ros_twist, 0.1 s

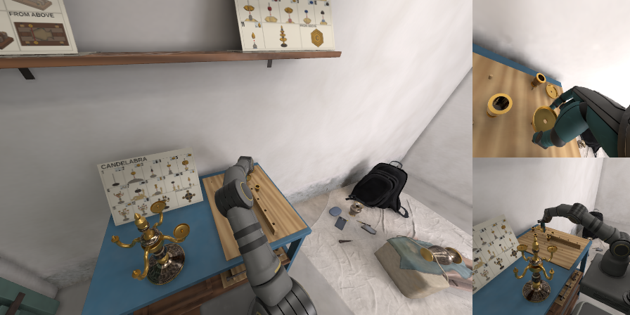R 639 -176 68, 0 0 -100, 78 -62 0, 31, tips 13 8 105, 13 67 105, 5 37 56. Base. Camera 22 128 707, 76 -29 -59, -36 -93 0

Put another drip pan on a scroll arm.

twist: {linear: {x: -0.083, y: 0.195, z: 0.105}, angular: {x: 0.01, y: 0.01, z: 0.71}}
gripper: {position: 0.016}
thumb: {thumb_x: 0.000, thumb_y: 0.000, thumb_z: 0.000}
index: {index_x: 0.000, index_y: 0.000, index_z: 0.000}
middle: {middle_x: 0.000, middle_y: 0.000, middle_z: -0.015}
cmd_vel: {linear: {x: 0.000, y: 0.000}, angular: {z: 0.00}}
